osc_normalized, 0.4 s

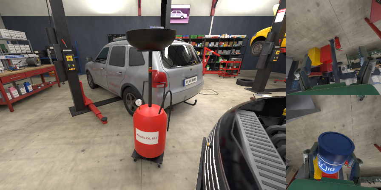R 530 -160 1028, 21 0 -98, 0 100 0, 73. L 553 220 1040, 55 10 -83, -17 99 0, 116. Base. Camera -2706 2260 1409, -84 -40 -36, -42 91 -1

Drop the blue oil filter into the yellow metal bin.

[0.000, 0.000, 0.000, 0.000, 0.000, 0.000, -0.10, 0.000, 0.000, 0.000, 0.000, 0.000, 0.000, -1.00, 0.727, 0.015, 0.039]
